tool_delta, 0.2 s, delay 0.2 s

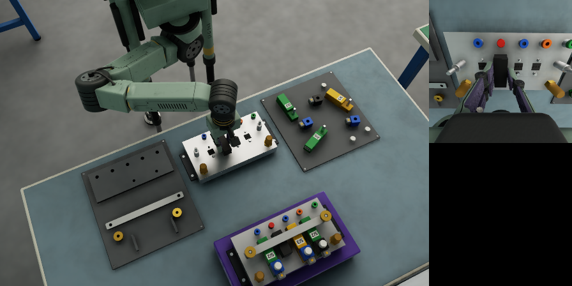R 3 1073 536, 0 100 0, 91 0 42, 25. Base. Camera 1149, -2 90 44, 100 2 0

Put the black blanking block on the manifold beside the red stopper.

R500500504500500500475 B500500500
